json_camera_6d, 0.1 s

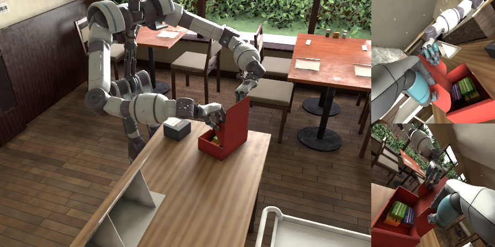R 169 5 1669, 46 69 56, 72 -65 22, 1, tips 21 37 153, 30 58 153, 6 59 154. L 294 -69 1785, -5 99 10, 51 -6 86, 4, tips 21 -34 153, 30 -56 153, 6 -62 153. Base. Camera 1111, -1 -84 -54
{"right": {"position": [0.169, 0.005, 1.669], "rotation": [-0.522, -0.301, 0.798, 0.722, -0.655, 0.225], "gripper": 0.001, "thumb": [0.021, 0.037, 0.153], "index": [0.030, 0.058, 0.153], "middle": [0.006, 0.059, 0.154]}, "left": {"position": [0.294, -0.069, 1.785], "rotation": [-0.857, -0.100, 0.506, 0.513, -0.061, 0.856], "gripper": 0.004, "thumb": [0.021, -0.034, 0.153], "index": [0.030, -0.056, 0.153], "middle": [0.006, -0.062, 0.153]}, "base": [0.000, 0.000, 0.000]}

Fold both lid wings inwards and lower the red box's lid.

{"right": {"position": [0.169, 0.005, 1.670], "rotation": [-0.524, -0.292, 0.800, 0.715, -0.661, 0.227], "gripper": 0.000, "thumb": [0.023, 0.048, 0.150], "index": [0.029, 0.053, 0.152], "middle": [0.007, 0.056, 0.153]}, "left": {"position": [0.292, -0.069, 1.785], "rotation": [-0.858, -0.095, 0.504, 0.510, -0.060, 0.858], "gripper": 0.000, "thumb": [0.022, -0.045, 0.151], "index": [0.029, -0.053, 0.151], "middle": [0.006, -0.059, 0.153]}, "base": [0.000, 0.000, 0.000]}
